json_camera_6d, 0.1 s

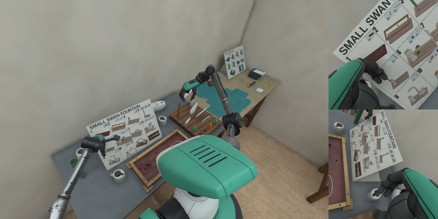R 147 -66 995, -3 74 67, -100 0 -6, 31, tips 15 23 125, 23 69 125, 6 70 125, -10 40 66, -21 39 60. L -331 217 860, -3 73 68, 37 64 -67, 51, tips 15 -14 124, 24 -80 126, 6 -80 126, -10 -40 66, -22 -39 60. Base. Camera 889, 4 -74 -67
{"right": {"position": [0.147, -0.066, 0.995], "rotation": [0.044, 0.672, -0.740, -0.998, 0.004, -0.056], "gripper": 0.031, "thumb": [0.015, 0.023, 0.125], "index": [0.023, 0.069, 0.125], "middle": [0.006, 0.070, 0.125], "ring": [-0.010, 0.040, 0.066], "little": [-0.021, 0.039, 0.060]}, "left": {"position": [-0.331, 0.217, 0.860], "rotation": [0.927, -0.232, 0.295, 0.374, 0.639, -0.672], "gripper": 0.051, "thumb": [0.015, -0.014, 0.124], "index": [0.024, -0.080, 0.126], "middle": [0.006, -0.080, 0.126], "ring": [-0.010, -0.040, 0.066], "little": [-0.022, -0.039, 0.060]}, "base": [0.000, 0.000, 0.000]}

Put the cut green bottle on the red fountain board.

{"right": {"position": [0.147, -0.066, 0.995], "rotation": [0.045, 0.672, -0.740, -0.998, 0.005, -0.056], "gripper": 0.031, "thumb": [0.015, 0.023, 0.125], "index": [0.023, 0.069, 0.125], "middle": [0.006, 0.070, 0.125], "ring": [-0.010, 0.040, 0.066], "little": [-0.021, 0.039, 0.060]}, "left": {"position": [-0.378, 0.222, 0.831], "rotation": [0.948, -0.193, 0.252, 0.316, 0.652, -0.690], "gripper": 0.052, "thumb": [0.015, -0.014, 0.124], "index": [0.024, -0.080, 0.126], "middle": [0.006, -0.080, 0.126], "ring": [-0.010, -0.040, 0.065], "little": [-0.022, -0.039, 0.059]}, "base": [0.000, 0.000, 0.000]}
